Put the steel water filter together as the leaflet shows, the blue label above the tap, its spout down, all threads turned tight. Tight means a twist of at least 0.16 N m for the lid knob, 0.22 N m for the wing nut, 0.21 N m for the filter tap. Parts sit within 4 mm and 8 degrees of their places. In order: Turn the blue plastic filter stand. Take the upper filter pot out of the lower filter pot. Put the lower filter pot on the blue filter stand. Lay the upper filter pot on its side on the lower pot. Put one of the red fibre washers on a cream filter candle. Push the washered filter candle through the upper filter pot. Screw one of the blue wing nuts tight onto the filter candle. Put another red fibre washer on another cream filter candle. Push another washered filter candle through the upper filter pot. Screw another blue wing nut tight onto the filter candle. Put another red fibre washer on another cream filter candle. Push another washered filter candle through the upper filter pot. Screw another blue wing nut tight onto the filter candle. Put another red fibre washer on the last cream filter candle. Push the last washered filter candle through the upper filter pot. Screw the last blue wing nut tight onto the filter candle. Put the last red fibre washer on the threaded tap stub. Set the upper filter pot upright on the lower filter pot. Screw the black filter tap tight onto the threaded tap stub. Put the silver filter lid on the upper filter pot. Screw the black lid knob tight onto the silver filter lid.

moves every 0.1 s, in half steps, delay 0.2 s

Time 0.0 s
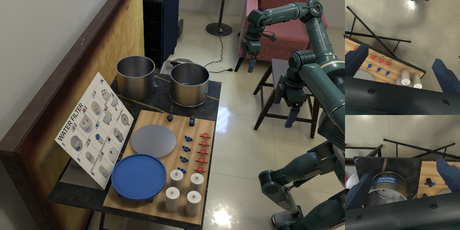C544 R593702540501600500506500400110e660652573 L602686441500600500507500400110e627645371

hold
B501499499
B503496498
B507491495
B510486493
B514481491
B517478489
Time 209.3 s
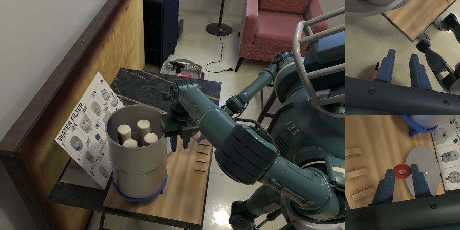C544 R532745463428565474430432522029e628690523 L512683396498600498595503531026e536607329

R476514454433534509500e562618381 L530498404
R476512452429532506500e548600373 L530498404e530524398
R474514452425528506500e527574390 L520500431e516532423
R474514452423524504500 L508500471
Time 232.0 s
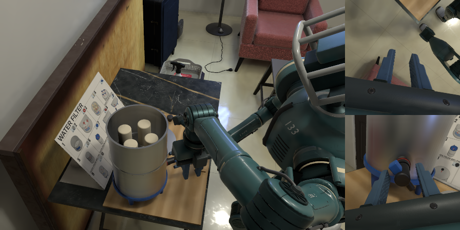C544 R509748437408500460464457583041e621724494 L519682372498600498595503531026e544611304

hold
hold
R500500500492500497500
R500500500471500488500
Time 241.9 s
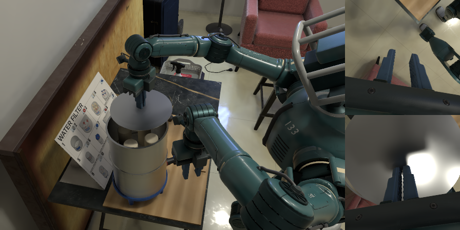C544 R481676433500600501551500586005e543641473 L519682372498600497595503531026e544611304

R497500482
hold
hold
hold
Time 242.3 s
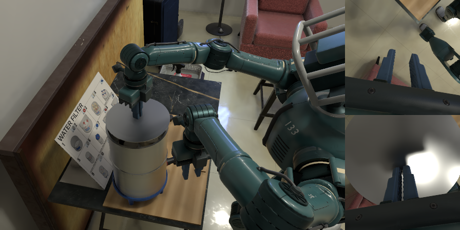C544 R479676424500600501551499586005e541640462 L519682372498600497595503531026e544611304

hold
R498506500
R496514500
R496518500
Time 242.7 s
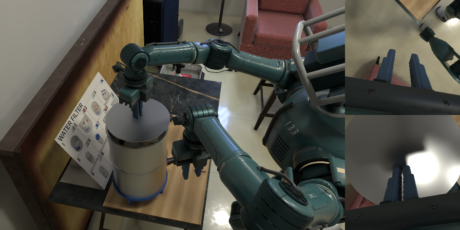C544 R479677424500600501551500586005e541641462 L519682372498600498595503531026e544611304

R496516500
R498510500
hold
hold
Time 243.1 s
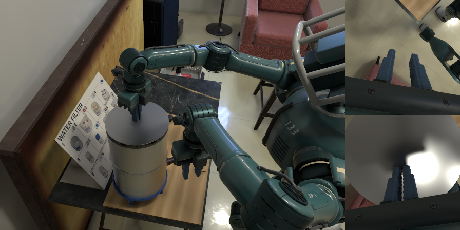C544 R478680424500600501551499586005e541642462 L519682372498600498595503531026e544611304

hold
R500506500
R500514502
R500518502
R500516500
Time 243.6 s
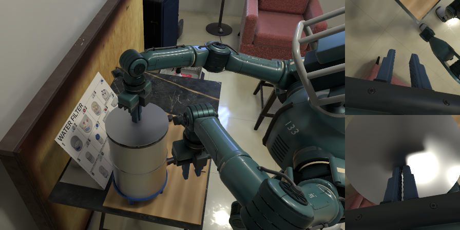C544 R478682424500600501551499586005e541643463 L519682372498600498595503531026e544611304

hold
R500504500500500500520
hold
R500500500
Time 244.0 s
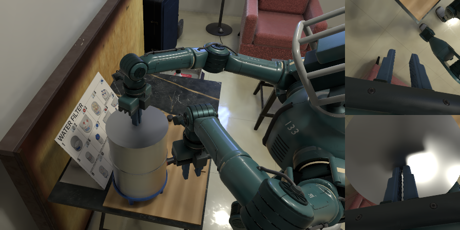C544 R478684424500600501551500586005e540645464 L519682372498600498595503531026e544611304

hold
hold
hold
hold
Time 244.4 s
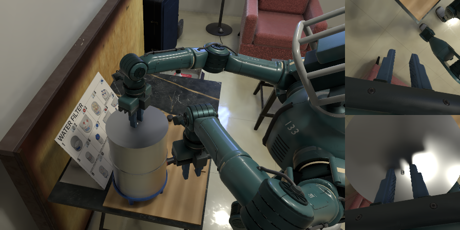C544 R478684424500600500551500586025e540645464 L520682372498600498595503531026e544611304

hold
R504474506
R507452519
R516458551
R526484582e523494584
R532498603e530502601
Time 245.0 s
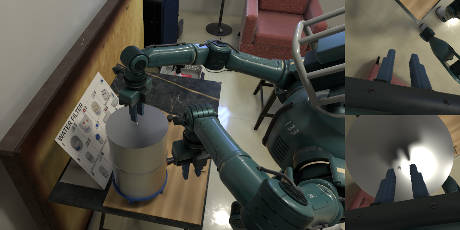C544 R479678427500600501551499586025e541643464 L520682372498600498595503531026e544611304

R534502605e535506595
R534506601e537512587
R532512601500500500503e542510582
R532522601
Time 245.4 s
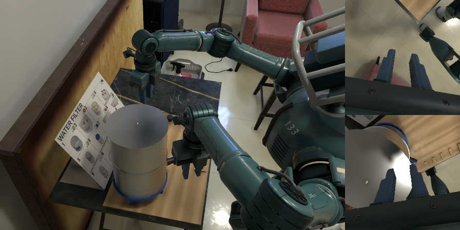C544 R486678448500600500551500586025e547643483 L520682372498600498595503531026e544611304

R530532597
R529546591
R526558582
R522572574
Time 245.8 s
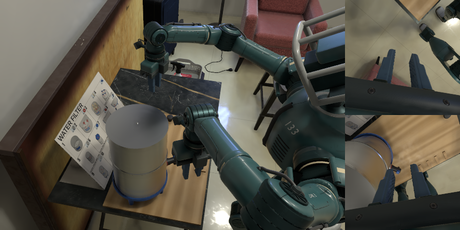C544 R492683469499600500551500586028e556646500 L520682372498600498595503531026e544611304

R521582568500500498504
R519588560
R518590556e536534529
R518590556e532528525
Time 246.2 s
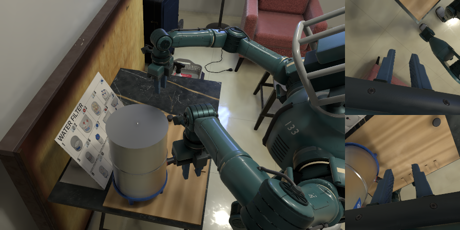C544 R497699485500600500551500586032e565654511 L520682372498600498595503531026e544611304

R518590556502500500505
R518592556
R516592555
R518590556
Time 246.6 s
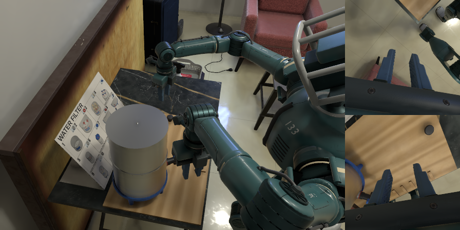C544 R501718496501600501551499586037e572662516 L520682372498600498595503531026e544611304

R518590556500500502505
R518590556
R518590556
R518590556
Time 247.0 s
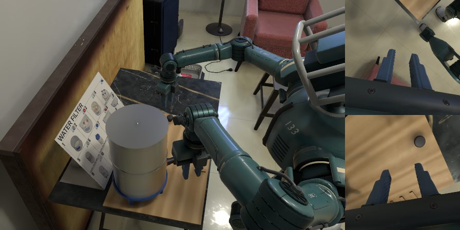C544 R504738508500600500551500586042e577669519 L520682372498600498595503531026e544611304

R516584551e500524496
R509554533e498514496
R503518512500500500503
hold
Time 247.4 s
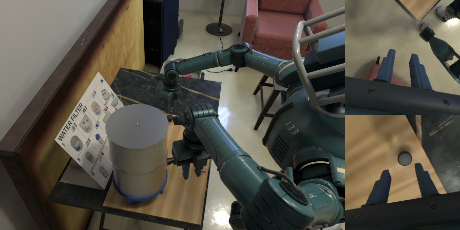C544 R508756520500600501551499586042e579676519 L520682372498600497595503531026e544611304

hold
hold
hold
R500528500
R500554498
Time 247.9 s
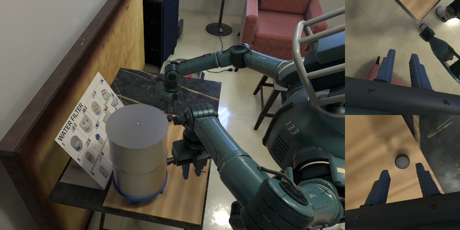C544 R508757520500600500551500586045e579677518 L519682372498600498595503531026e544611304

R500558498
R498544500
R500534500
R500528498
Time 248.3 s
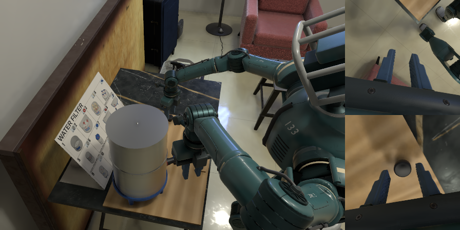C544 R508766520500600500551500586045e577681516 L519682372498600497595503531026e544611304

R500518500
hold
hold
R500500500500500500460
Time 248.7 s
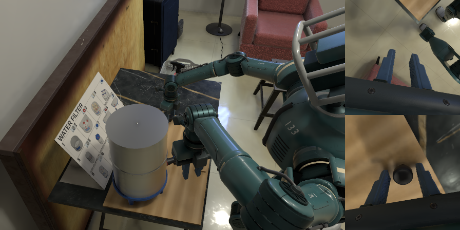C544 R508771520500600500551500586045e575684514 L519682372498600498595503531026e544611304

R500500500500500500460
R500500500500500500460
hold
hold
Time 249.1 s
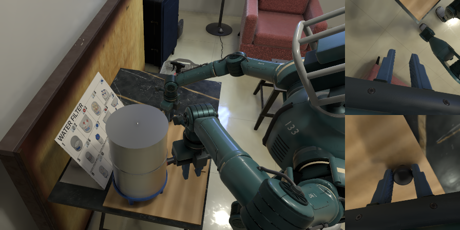C544 R508771520500600500551500586031e575684514 L520682372498600498595503531026e544611304

hold
R500454496
R499408490500498500500
R494388477500494500500e516444527
R489394463500490500500
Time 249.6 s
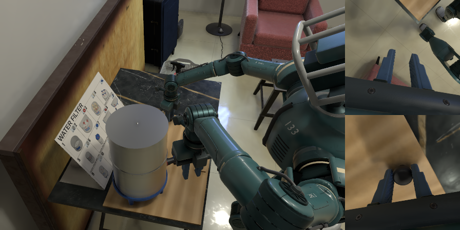C544 R508768519500600500551500586030e576682515 L519682372498600497595503531026e544611304

R486398453500486498500
R484400449500486498500
R484402447500486500500
R484402447500486500500
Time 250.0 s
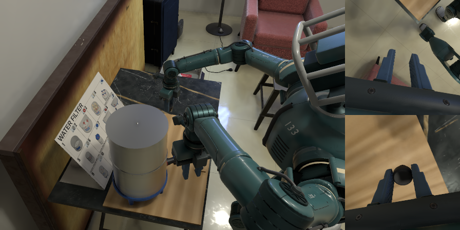C544 R506745512500600501545499589030e578672519 L519682372498600497595503531026e544611304

R482402446500486500500
R484402447498486498500e475462488
R484402447498486498500e473456486
R484404447500486500500
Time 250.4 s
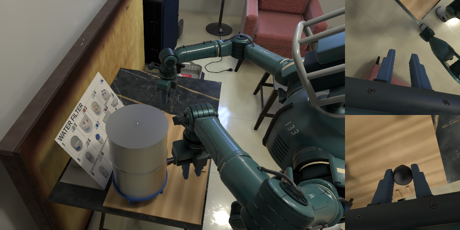C544 R502724501499600501536499593030e575665519 L520682372498600497595503531026e544611304

R484404447500486500500
R484402447500486500500
R484404447500486500500
R482406444500484500500
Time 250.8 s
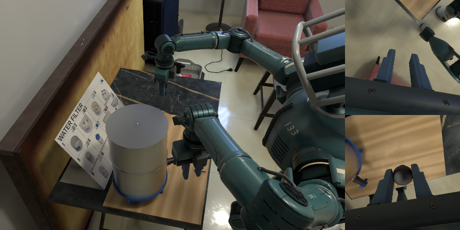C544 R499704490500600501526500597030e569657515 L520682372498600497595503531026e544611304

R481412438500484500500
R479422430500484500500e462450453
R478438422500484500500e462444447
R477452416500482500500e461454441
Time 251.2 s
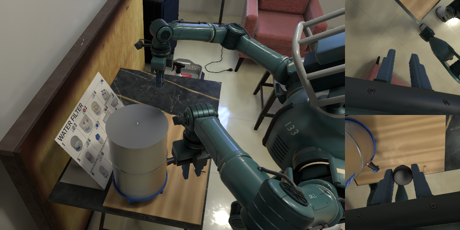C544 R495683478500600500515500599030e562648507 L520682372498600497595503531026e544611304

R475472412500482500500e461472439
R475484410500482500500
R475496410500484500500
R475502410500484500500
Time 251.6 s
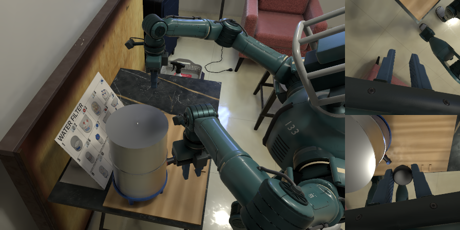C544 R491673460500600501502499600030e554639495 L520682372498600497595503531026e544611304

R475506410500484500500
R475508410500484502500
R475508410498484502500e476494422
R477506416498484500500
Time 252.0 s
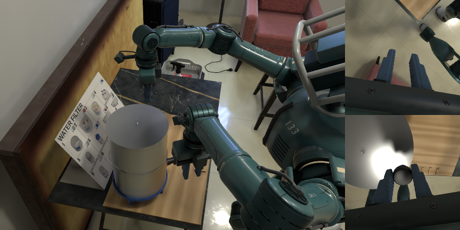C544 R486673441501600501490499599030e546638480 L520682372498600497595503531026e544611304

R486504447500490500500
R495502482
hold
R500500502
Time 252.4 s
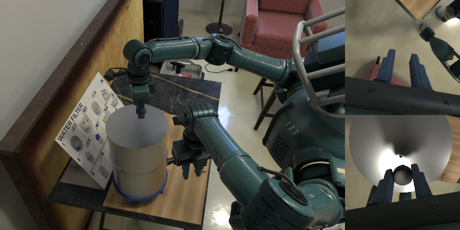C544 R482674424501600501480500598030e542638464 L519682372498600498595503531026e544611304

R498502500
R490514499500500502500
R484528501
R484532501
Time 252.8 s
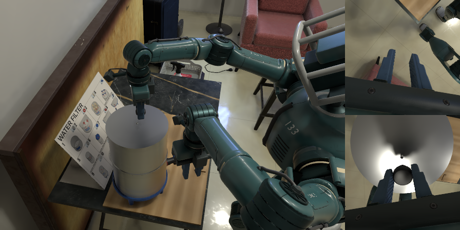C544 R481674424500600500480500598030e542638464 L520682372498600498595503531026e544611304

R488526501
R494520500
R498516500
hold
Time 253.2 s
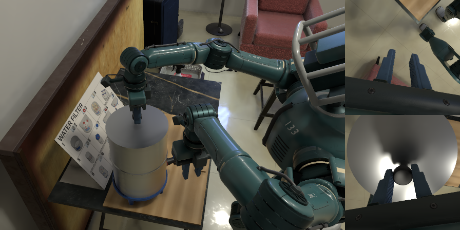C544 R478680424499600500480500598030e541641463 L519682372498600498595503531026e544611304

hold
R500502502500548500500
R500502502500596500500
R500502502500616500500e504494502
